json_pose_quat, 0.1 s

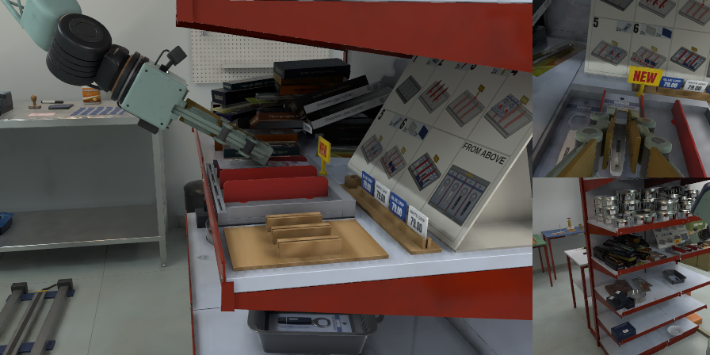R 886 -484 392, 86 -1 -52, -2 -100 0, 15. Base. Camera 745 -1328 599, 18 94 -29, 98 -18 0
{"arm": {"position": [0.886, -0.484, 0.392], "rotation": [0.005, 0.871, -0.007, 0.491], "gripper": 0.015}, "base": [0.000, 0.000, 0.000]}

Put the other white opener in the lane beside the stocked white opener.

{"arm": {"position": [0.888, -0.484, 0.383], "rotation": [0.002, 0.890, -0.008, 0.456], "gripper": 0.000}}
